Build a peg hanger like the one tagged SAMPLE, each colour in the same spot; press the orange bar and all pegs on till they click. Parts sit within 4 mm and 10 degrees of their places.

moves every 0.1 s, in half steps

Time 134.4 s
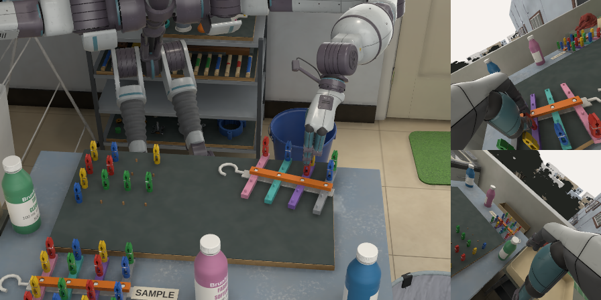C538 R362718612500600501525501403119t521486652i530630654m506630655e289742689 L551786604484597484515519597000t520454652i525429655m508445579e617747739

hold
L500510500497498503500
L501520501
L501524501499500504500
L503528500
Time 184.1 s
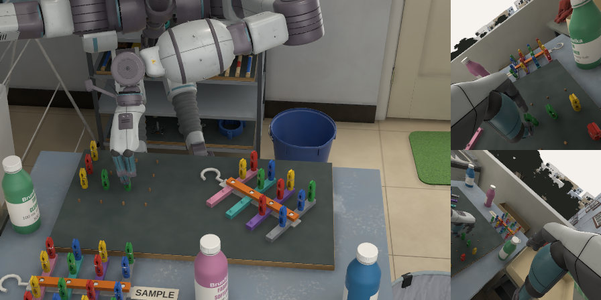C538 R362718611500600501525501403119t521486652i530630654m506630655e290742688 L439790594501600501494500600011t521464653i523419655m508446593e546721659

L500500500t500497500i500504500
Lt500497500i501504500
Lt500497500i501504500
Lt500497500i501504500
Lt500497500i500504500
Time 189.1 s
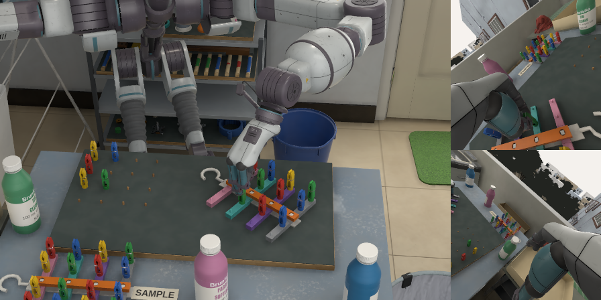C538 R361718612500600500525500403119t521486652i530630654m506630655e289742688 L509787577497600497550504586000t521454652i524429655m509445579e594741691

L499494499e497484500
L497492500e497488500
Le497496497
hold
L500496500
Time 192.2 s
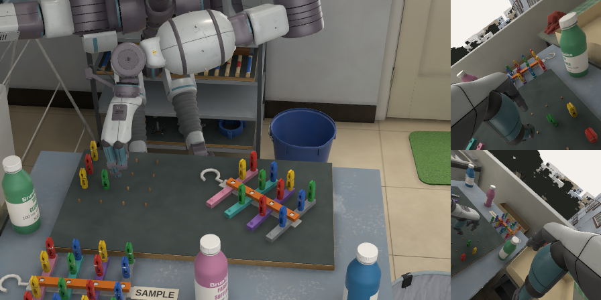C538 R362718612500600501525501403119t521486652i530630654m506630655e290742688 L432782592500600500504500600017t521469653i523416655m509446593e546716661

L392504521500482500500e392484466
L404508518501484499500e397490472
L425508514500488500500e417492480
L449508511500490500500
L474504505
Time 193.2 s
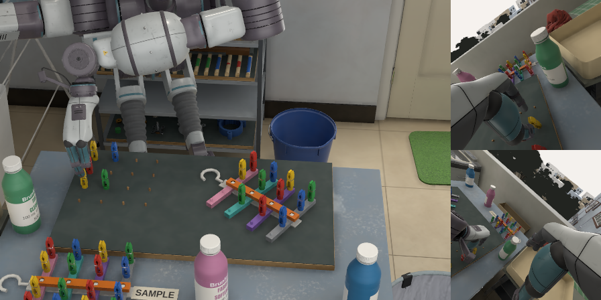C538 R361718612500600500525501403119t521486652i530630654m506630655e290742688 L411786597501600501492499600017t521469653i523417655m509446593e520714654

L500534500
L500520500t500496500i501507499
L501510501t500495500i501506500
Lt500495500i501505500
L500500500t500496500i500504500
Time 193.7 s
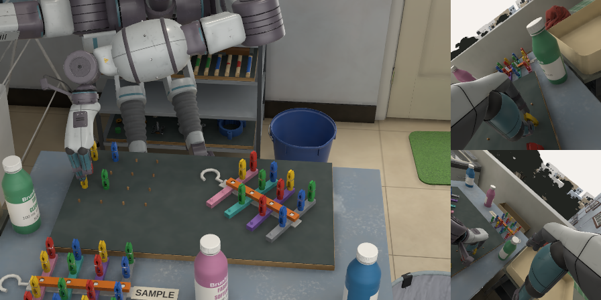C538 R362718612500600501525501403119t521486652i530630654m506630655e290742688 L411790597500600500492500600005t522462653i524427655m509445593e521717653

Lt500495500i500506500
Lt499495500i500505500
Lt500495500i501506500
L500496500t500496499i501505498
L500486500t501490496i502512495m500500497
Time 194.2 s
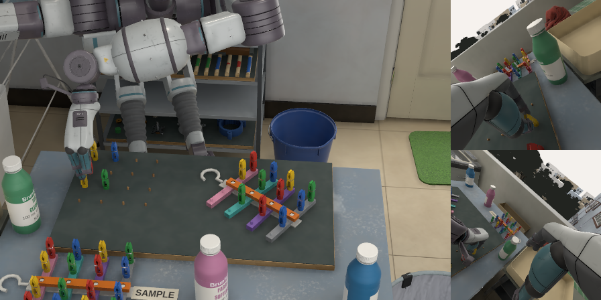C538 R362718612500600501525501403119t521486652i530630654m506630655e290742688 L411789597501600500492500600001t521459654i524431656m509445593e521717653

L503470500t502483494i503517493m500501496e504476510
L513446499500504500500t502482494i503517493
L528428498499508499500m500500496
L559430495500514500500m500500496
L586442491499518501500m500500496e594486534
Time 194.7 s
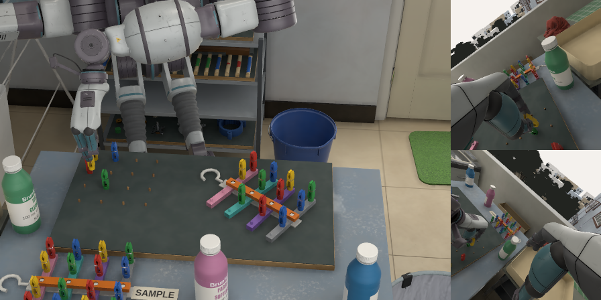C538 R361718612500600500525500403119t521486652i530630654m506630655e290742688 L420774596501600500500500600000t521458653i525432655m509446586e529711657

L605466487499520501500m500500496e610500538
L612486489499522501500e617518540
L612498489500524500500m500500496e615530541
L612500489500524500500e608532546
L612500489499522501500m500499497e602532551
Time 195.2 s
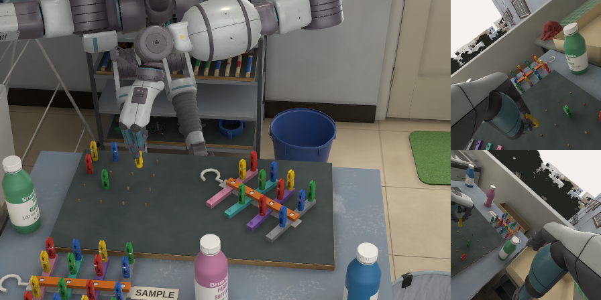C538 R361718612500600501525501403119t521486652i530630654m506630655e290742688 L450771592500600498521502598000t521458653i525432655m509446581e559715668

L613502488500522503500e595536552
L613506488501524501500e592542555
L613510488500524500500e583546554
L611518488500522500500e574544553
L608524488499520501500e566548551
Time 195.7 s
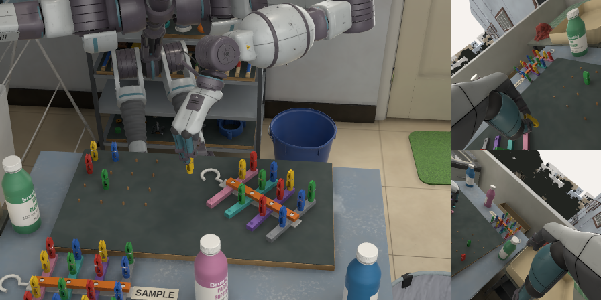C538 R362718612500600500525500403119t521486652i530630654m506630655e290742688 L481774589499600497542503591000t521458653i525432655m509445579e583726683

L599532490499520501500e559546549
L585540493500518500500
L557540492500512500500
L531538495500506500500
L513522499
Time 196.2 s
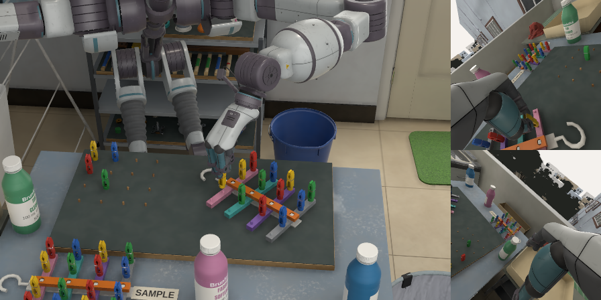C538 R362718612500600501525501403119t521486652i530630654m506630655e290742688 L498784587498600497552504585000t521458653i525432655m509445579e594737692

Lt503483495m500499499
hold
hold
L499502499497500500500
L500502497494500500500
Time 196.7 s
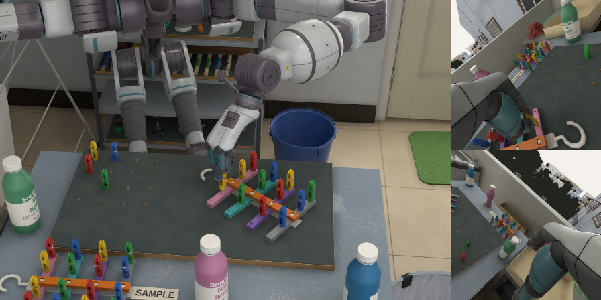C538 R362718612500600501525501403119t521486652i530630654m506630655e290742688 L497784587498600495552505585000t522458653i525432655m509444579e594738692

L501502499493500498500
L501500499493500498500
hold
L500504500
L500514500
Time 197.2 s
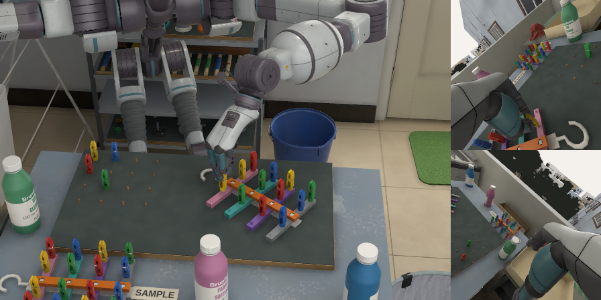C538 R361718612500600501525501403119t521486652i530630654m506630655e290742688 L498784586499600492552508585000t522458653i525432655m509444579e595739693

L500520500e503502503
L500516500
hold
hold
hold
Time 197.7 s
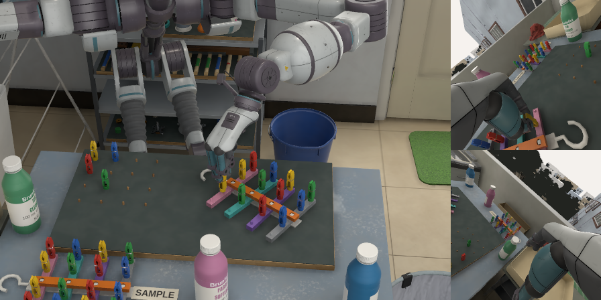C538 R361718612500600500525500403119t521486652i530630654m506630655e289742688 L497785586499600491553508585000t521458653i525431655m509444579e595738693

L501500499
L501488499
L501488499
hold
L499496501
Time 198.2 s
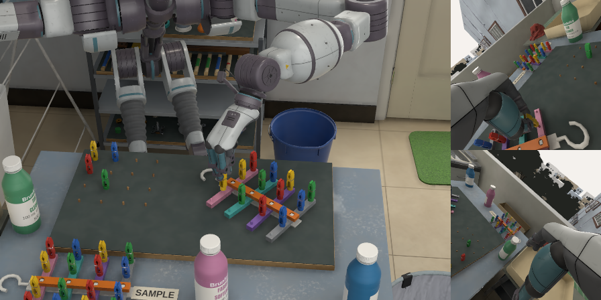C538 R361718612500600501525501403119t521486652i530630654m506630655e289742688 L498784586499600492552508585000t522458653i525431655m509444579e595738693

Lt504483495
L500500500
hold
L501502499503500500500
L501504499508498500500
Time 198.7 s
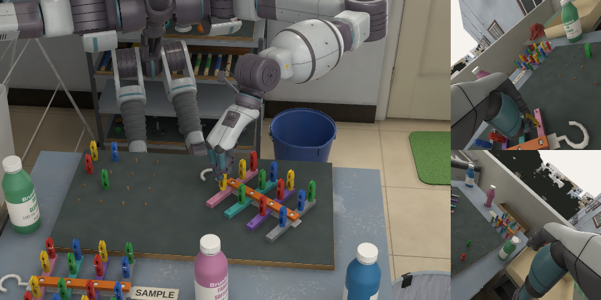C538 R362718612500600501525501403119t521486652i530630654m506630655e289742688 L498784586499600493552506585000t523458653i525431655m509444579e595738693

L500504497511498500500
L500504497
L499508499
L499518501
L500518503
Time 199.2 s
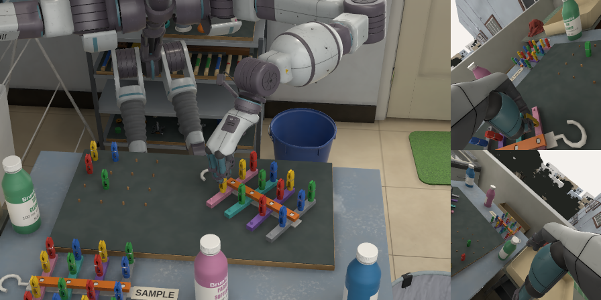C538 R362718612500600501525501403119t521486652i530630654m506630655e289742688 L498787586499600497552503586000t523458653i525431655m509444579e594739691

L500510500
hold
hold
hold
L500508500t504473490i505525489m500501501
L503512500t505465485i507533484
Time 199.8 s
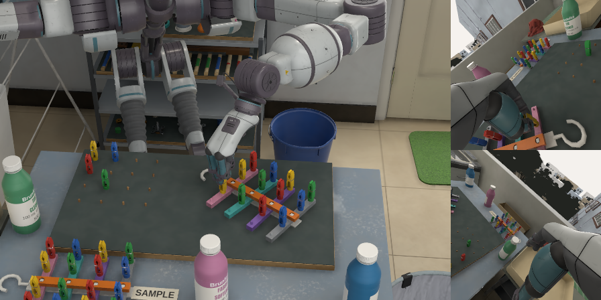C538 R361718612500600501525501403119t521486652i530630654m506630655e289742688 L498787586499600497552503586000t522458653i525432655m509444579e594739691

L504522499i507534483e504502504
L506532497t505465485m500500499
L504532499
L504528499t504466485i507535482
L501512499
